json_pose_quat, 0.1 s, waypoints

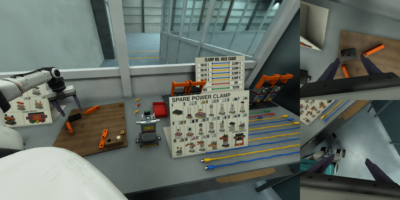R 260 -310 327, 0 0 -100, 0 -100 0, 128. L 258 765 73, -1 -1 -100, 93 -38 0, 85. Base. Head 36 36. Camera 141 52 540, 65 48 -59, 59 -81 0
{"right": {"position": [0.260, -0.310, 0.327], "rotation": [0.001, -1.000, 0.001, -0.001], "gripper": 0.128}, "left": {"position": [0.258, 0.765, 0.073], "rotation": [0.004, 0.830, 0.558, -0.007], "gripper": 0.085}, "base": [0.000, 0.000, 0.000], "head": [0.629, 0.630]}

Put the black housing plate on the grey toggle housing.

{"right": {"position": [0.259, -0.311, 0.328], "rotation": [0.000, -1.000, 0.001, 0.000]}, "left": {"position": [0.258, 0.773, 0.052], "rotation": [-0.001, 0.821, 0.570, 0.001]}, "head": [0.636, 0.644]}
